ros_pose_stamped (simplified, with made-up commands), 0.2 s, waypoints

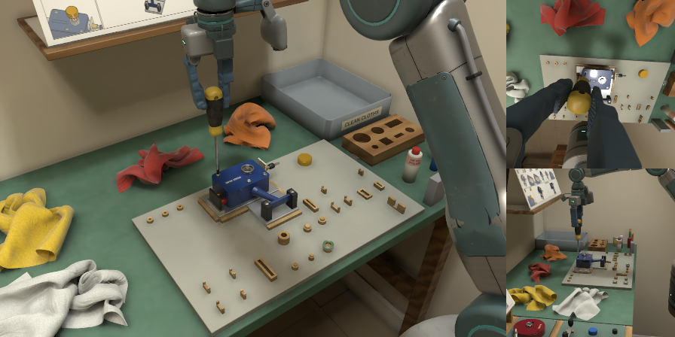R 652 -50 254, -3 -1 -100, -34 -94 2, 31. Base. Camera 13 436 695, 59 -53 -60, -66 -75 0
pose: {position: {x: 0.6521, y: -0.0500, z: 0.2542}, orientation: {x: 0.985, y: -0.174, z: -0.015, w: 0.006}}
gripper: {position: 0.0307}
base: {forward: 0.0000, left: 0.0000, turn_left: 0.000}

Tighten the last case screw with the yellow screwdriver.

pose: {position: {x: 0.6472, y: -0.0492, z: 0.2520}, orientation: {x: 0.957, y: -0.288, z: -0.017, w: 0.004}}
gripper: {position: 0.0211}
